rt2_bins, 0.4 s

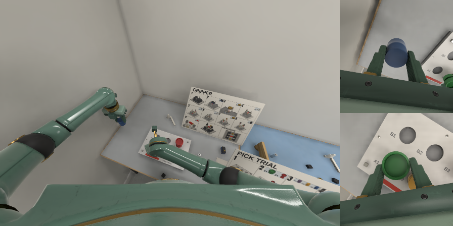R 351 90 88, 41 20 -89, 43 -90 -1, 48. L 478 303 154, 0 1 -100, -8 -100 -1, 37. Base. Head 0 53. Camera 97 1 737, 60 0 -80, 0 -100 0

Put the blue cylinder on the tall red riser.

0 127 142 109 128 128 128 169 128 128 128 128 128 128 193 128 128 128 128 128
